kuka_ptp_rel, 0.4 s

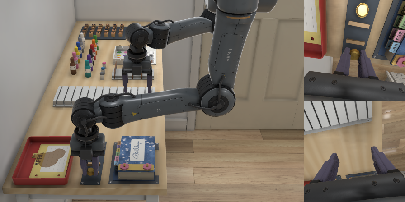R joints -11 11 -37 114 15 -99 -67, 295 -85 123, 0 1 -100, -100 0 0, 75. L joints -1 0 3 87 2 -87 85, 424 268 41, 0 0 -100, -100 -1 0, 22. Torso joints 678. Base. Camera 232 1183 872, 1 -84 -54, -100 -1 1

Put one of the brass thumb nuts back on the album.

L: PTP_REL {A1 -8.38, A2 -0.16, A3 0.60, A4 14.86, A5 0.74, A6 -6.50, A7 -1.32}
L: GRIP(0.0)
